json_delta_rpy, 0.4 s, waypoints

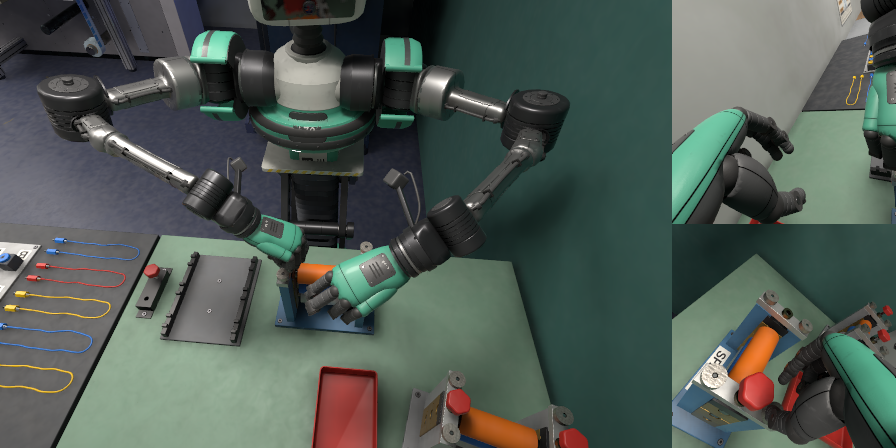R 400 -14 259, 0 -1 -100, 0 100 -1, 14, tips 15 27 124, 15 68 125, 6 44 74, -10 40 66, -22 39 59. L 524 79 354, -5 -41 -91, -59 75 -30, 38, tips 15 -20 125, 24 -73 125, 6 -74 125, -10 -40 66, -22 -39 60. Base. Camera 775 98 849, -62 -3 -78, -6 100 1

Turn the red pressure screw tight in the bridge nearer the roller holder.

{"right": {"position": {"x": -47.8, "y": -15.0, "z": -0.7}, "rotation": {"roll": 0.0, "pitch": 0.0, "yaw": 0.1}, "grip": 0.18, "thumb": {"thumb_x": 1.1, "thumb_y": -1.9, "thumb_z": 0.4}, "index": {"index_x": -0.7, "index_y": 1.1, "index_z": 0.6}, "middle": {"middle_x": 0.1, "middle_y": 0.3, "middle_z": 0.6}, "ring": {"ring_x": 0.0, "ring_y": 0.2, "ring_z": 0.4}, "little": {"little_x": 0.0, "little_y": 0.1, "little_z": 0.7}}, "left": {"position": {"x": -0.1, "y": 0.7, "z": 0.2}, "thumb": {"thumb_x": 0.2, "thumb_y": 0.0, "thumb_z": 0.0}, "index": {"index_x": -0.1, "index_y": -0.6, "index_z": 0.0}, "middle": {"middle_x": 0.0, "middle_y": 0.1, "middle_z": 0.0}, "ring": {"ring_x": 0.0, "ring_y": 0.0, "ring_z": 0.1}, "little": {"little_x": 0.2, "little_y": 0.2, "little_z": 0.1}}, "base": {"forward": 0.4, "left": 0.0, "turn_left": 0.0}}
